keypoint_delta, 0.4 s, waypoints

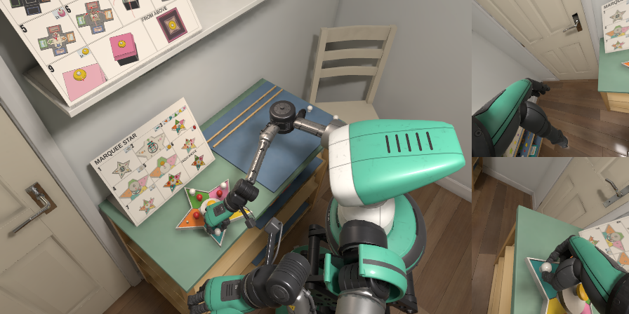R -71 1112 557, -3 100 2, -95 -2 -30, 8, tips 15 30 124, 16 61 125, 7 45 63, -10 43 56, -22 42 51. L -24 731 207, 0 100 0, 100 0 -4, 96, tips 15 12 123, 21 -106 124, 4 -106 125, -13 -107 122, -28 -104 102. Base. Camera 1158, 0 78 62, 100 0 0

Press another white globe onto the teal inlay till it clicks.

R499502500506500501498500499t500498499i500502500m500500500r500500500l500500500 L501500500499500499499499500 B500500500
